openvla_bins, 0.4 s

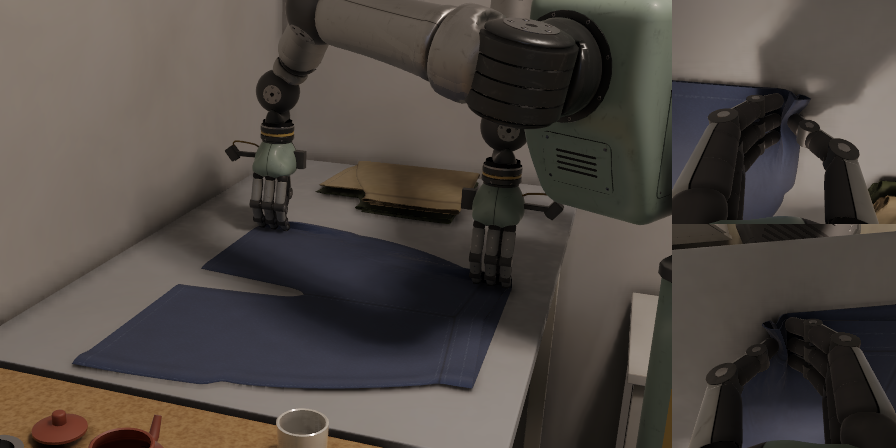R 245 78 1391, -4 96 29, -31 26 -91, 8, tips 0 -15 145, 23 11 147, 0 11 146, -23 10 147. L -109 -10 1620, -3 95 31, 32 -29 90, 6, tips 0 13 146, 23 -10 147, 0 -10 147, -23 -10 147. Base. Camera 1311, 3 -95 -32

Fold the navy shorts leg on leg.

128 128 128 128 128 128 0 128 128 128 128 124 128 128 126 128 128 123 128 128 128 128 128 128 128 0 128 129 128 128 133 128 128 128 128 128 133 128 128 128 128
